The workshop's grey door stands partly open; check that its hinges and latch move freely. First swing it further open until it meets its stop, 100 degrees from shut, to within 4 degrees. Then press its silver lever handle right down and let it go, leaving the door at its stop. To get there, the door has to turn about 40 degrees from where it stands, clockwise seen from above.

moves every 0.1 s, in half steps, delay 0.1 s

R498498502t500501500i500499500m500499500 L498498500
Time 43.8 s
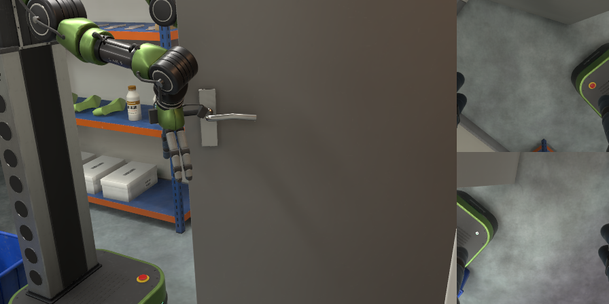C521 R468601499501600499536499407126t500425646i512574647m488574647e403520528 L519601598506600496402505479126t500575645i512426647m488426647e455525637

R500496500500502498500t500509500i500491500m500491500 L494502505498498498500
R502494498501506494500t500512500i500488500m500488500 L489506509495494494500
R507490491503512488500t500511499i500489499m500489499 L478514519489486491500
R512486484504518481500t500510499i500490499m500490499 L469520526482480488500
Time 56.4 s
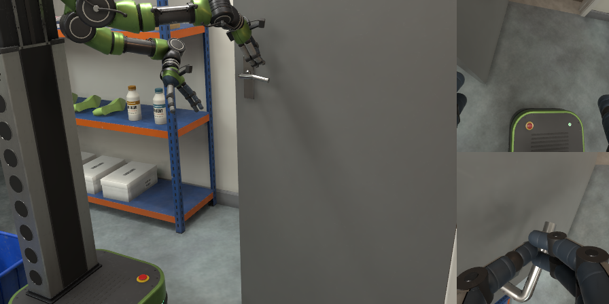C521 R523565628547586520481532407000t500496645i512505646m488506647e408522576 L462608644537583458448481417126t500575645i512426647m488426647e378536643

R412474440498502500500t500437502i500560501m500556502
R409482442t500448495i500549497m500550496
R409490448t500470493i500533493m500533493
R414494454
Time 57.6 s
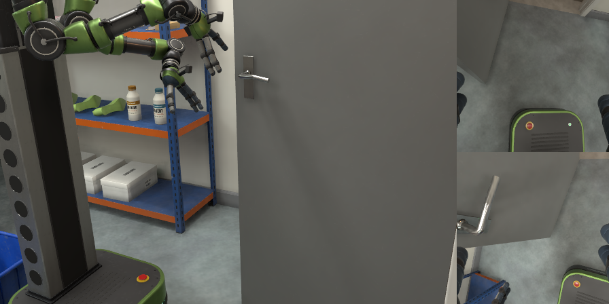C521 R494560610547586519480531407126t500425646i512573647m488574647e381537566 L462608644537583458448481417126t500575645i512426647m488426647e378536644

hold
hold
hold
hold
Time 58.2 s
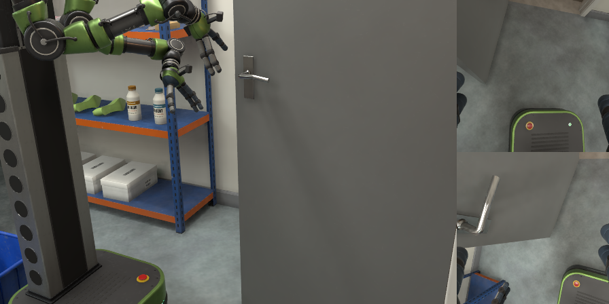C521 R494560610547586518480531407126t500425646i512573647m488574647e381537566 L462608644537583458448481417126t500575645i512426647m488426647e378536644

done
